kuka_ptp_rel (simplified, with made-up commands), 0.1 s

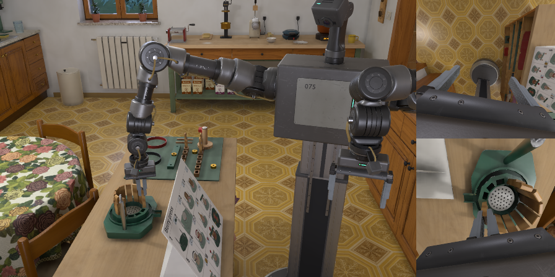R joints -50 126 -25 102 -9 10 89, 321 -629 119, 0 0 -100, 52 -85 0, 8. L joints 118 12 -105 90 -81 27 167, 538 107 380, 0 0 -100, 0 -100 0, 110. Torso joints 844. Base. Camera 1434 46 932, -85 -31 -42, -33 94 -2

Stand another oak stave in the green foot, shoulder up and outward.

R: PTP_REL {A1 0.10, A2 0.12, A3 -0.25, A4 0.13, A5 0.17, A6 0.00, A7 0.04}
R: GRIP(23.0)
L: PTP_REL {A1 0.11, A2 -0.01, A3 0.04, A4 -0.01, A5 -0.07, A6 0.10, A7 -0.01}
SET_torso({t1 -1.0})
